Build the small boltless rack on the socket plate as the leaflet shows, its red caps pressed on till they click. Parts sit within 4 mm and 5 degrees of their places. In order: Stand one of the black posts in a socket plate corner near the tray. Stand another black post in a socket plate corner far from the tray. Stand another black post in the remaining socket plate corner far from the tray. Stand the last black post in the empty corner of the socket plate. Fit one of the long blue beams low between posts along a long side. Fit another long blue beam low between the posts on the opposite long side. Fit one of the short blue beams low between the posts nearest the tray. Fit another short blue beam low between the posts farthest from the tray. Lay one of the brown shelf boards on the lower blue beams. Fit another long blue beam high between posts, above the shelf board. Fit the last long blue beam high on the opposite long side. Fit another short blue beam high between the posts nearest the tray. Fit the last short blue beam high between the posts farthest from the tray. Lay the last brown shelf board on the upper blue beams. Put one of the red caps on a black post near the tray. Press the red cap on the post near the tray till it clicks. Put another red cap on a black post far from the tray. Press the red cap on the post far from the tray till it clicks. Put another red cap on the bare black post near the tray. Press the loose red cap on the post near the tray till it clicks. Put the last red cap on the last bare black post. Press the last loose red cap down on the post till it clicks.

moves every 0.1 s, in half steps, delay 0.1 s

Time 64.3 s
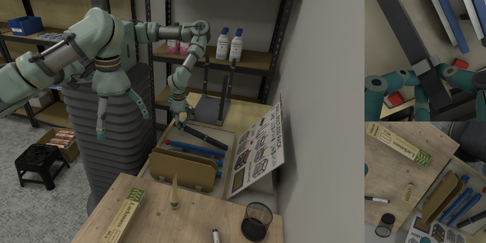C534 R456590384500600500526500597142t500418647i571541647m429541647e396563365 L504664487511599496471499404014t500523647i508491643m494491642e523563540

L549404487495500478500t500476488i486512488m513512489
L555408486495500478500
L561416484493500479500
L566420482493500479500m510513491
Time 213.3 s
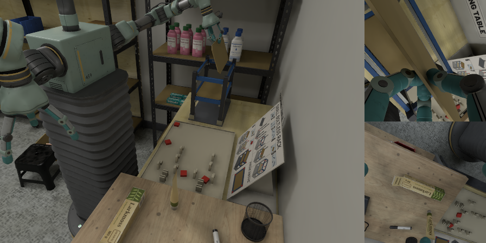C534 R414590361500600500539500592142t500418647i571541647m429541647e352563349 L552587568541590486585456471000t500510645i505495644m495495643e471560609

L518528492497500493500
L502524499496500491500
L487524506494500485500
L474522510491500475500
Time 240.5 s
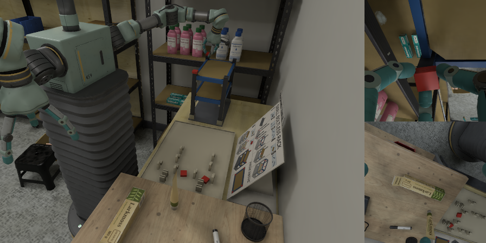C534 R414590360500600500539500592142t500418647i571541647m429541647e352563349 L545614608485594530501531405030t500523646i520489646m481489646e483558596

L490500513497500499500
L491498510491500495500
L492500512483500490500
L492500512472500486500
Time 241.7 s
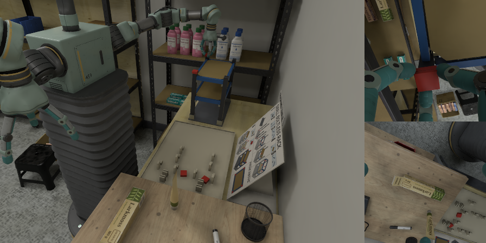C534 R414590360500600500539500592142t500418647i571541647m429541647e352563349 L545615610498600504504504400030t500524646i520489646m480490646e475563605

hold
hold
L496498500t500494498i492505496m506503497
Lt500498499i497502499m502501499
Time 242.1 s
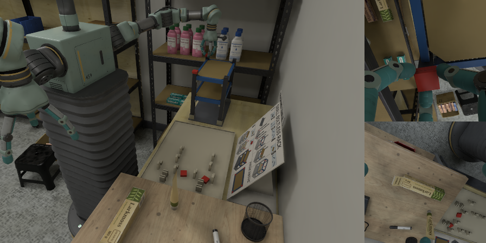C534 R414590361500600500539500592142t500418647i571541647m429541647e352563349 L545615609498600504504504400030t500524646i520489646m480489646e475563605

Lt500501500i501500500m499500500
Lt500502500i502499500m498499500
Lt500503500i502499500m498499500
Lm498499500
Li501499500
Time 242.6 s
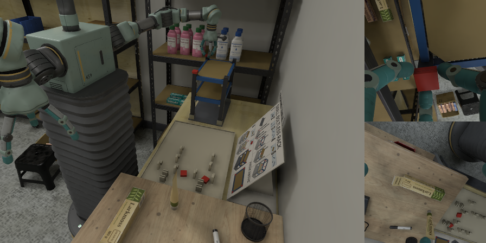C534 R414590361500600500539500592142t500418647i571541647m429541647e352563349 L545616609498600504504504400036t500527646i523488646m477488646e475563605

Li502499500m498499500
Li502498500m498498500
L497494499t500501500
L497490499t500501501m499499501
L496476500
L496464500t500498500i497502500m503501500
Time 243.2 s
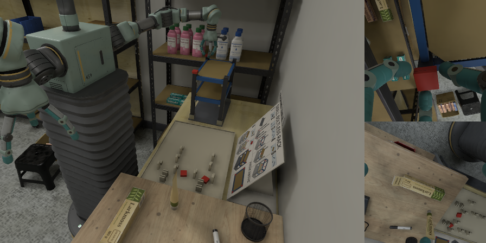C534 R414590361500600500539500592142t500418647i571541647m429541647e352563349 L545615609498600504504504400041t500528646i525486646m475486646e475562605

L494468501497500497500t500489500i490506500m510505500
L492484501491500495500t500488500m511506500
L492496501491500495500t500489500i490506500m510506500
Lt500498499i496502498m504502498
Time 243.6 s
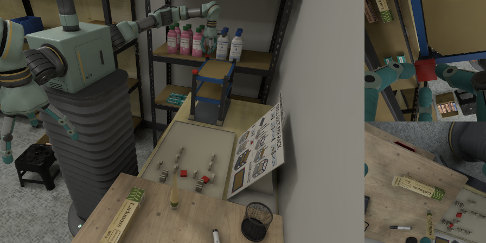C534 R414590360500600500539500592142t500418647i571541647m429541647e352563349 L544611609499600501504501400022t500518647i517491647m483490647e474562606

Lt500491496i488507494m512507494
Lt500499499i498501499m502501499
Lt500492497i490505496m510506496
Lt500488494i485508491m515509491
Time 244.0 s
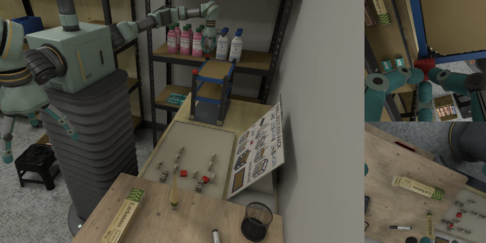C534 R414590361500600500539500592142t500418647i571541647m429541647e352563349 L544611609500600500503500400006t500512644i509495644m491495644e474562607

Lt500483491i480512485m520512485
Lt500505503i505497503m496497503
L496498502t500505502i503498502m497498502
L496502502t500504503i505497504m495496504
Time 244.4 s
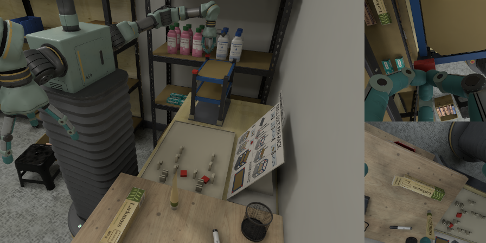C534 R414590361500600500539500592142t500418647i571541647m429541647e352563349 L544611609500600500503500400003t500511645i508496644m492496644e474562607

L496508502t500499500i499500500m501500500
L497512499t500490496i488506493m512506493
L497514499t500500501i501499501m499499501
L497514499t500497498i495503497m506503497
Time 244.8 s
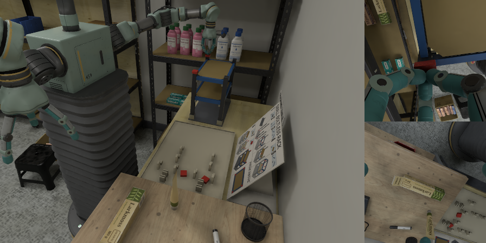C534 R414590361500600500539500592142t500418647i571541647m429541647e352563349 L544613609500600500503500400000t500508644i507497644m494497644e474563607

L496518502t500492496i487507492m513507492
L496522502t500491495i486508491m514508491
L497524503t500490495i485509490m515509490
L498526505t500489494i484509489m516509489
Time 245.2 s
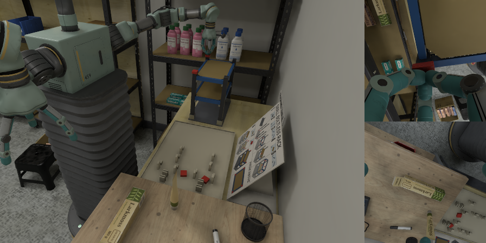C534 R413590360500600500539500592142t500418647i571541647m429541647e352563349 L544613608501600500503500400000t500507643i506497643m495497643e474563607

L499528507
L498528510m516510489
L498530510t500489494i483510488m517510488
Lt500488493i482511487m518511487
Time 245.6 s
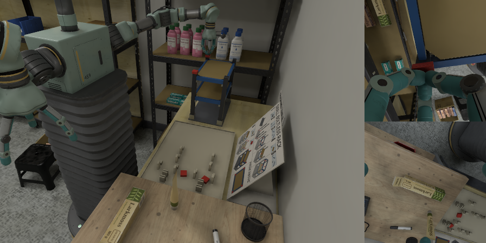C534 R413590360500600500539500592142t500418647i571541647m429541647e352563349 L544613608501600500503500400000t500507643i506497643m495497643e474563607

Lt500487493i481511486m519511486
Lm519512486
hold
Li480511486
L496524511
L496502511
L496476506i481511486
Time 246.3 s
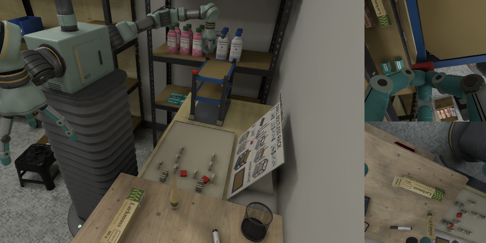C534 R413590360500600500539500592142t500418647i571541647m429541647e352562349 L544613608501600500503500400000t500506643i506497643m495497643e474563607

L500454480501498502500t500496497i490506493m510506493
L500438445499496503500t500512501i508495500m492495500
L496450401500492504500t500523503i520488503m479488503
L495472371499488507500t500523504i521487504m478487504
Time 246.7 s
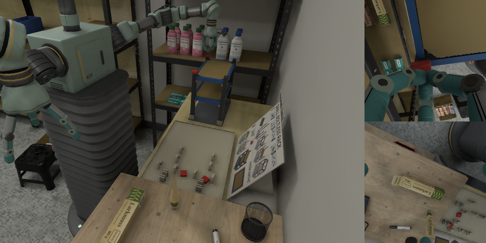C534 R414590361499600500539500592142t500418647i571541647m429541647e352563349 L545607604499600500505500400004t500512643i508496643m492496643e475559605

L494494352500486509500t500515502
L495504349498484510500m492495501
L494510352498484510500i503498500
L490514354498484510500
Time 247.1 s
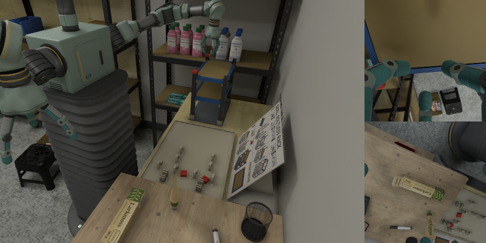C534 R414590360500600500539500592142t500418647i571541647m429541647e352563349 L544606578494600499514500401046t500532646i527485647m473484647e482558598

L485516353497486508500
L482518355499484507500
L479518354498484505500
L479522354500484504500
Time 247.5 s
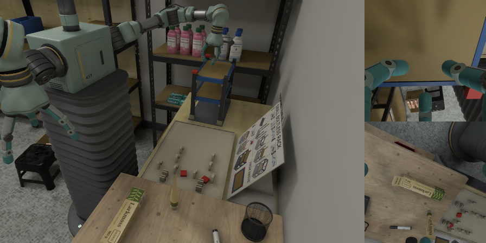C534 R414590361500600500539500592142t500418647i571541647m429541647e352563349 L542609552489599498523501403048t500532646i527484646m472484647e489558589

L477524355500484504500
L475528356500484504500
L473530359500484504500
L471532360501484502500
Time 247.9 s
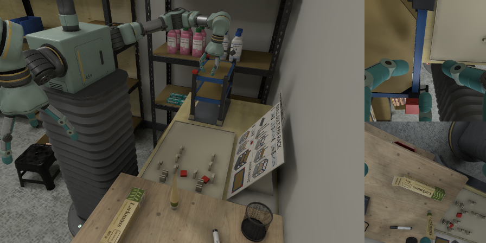C534 R414590360500600500539500592142t500418647i571541647m429541647e352563349 L538614525486599497532502405048t500532646i527484646m472484647e498561575

L469532361500484500500
L466534360502482499500
L465538362502482499500
L463542363501482497500
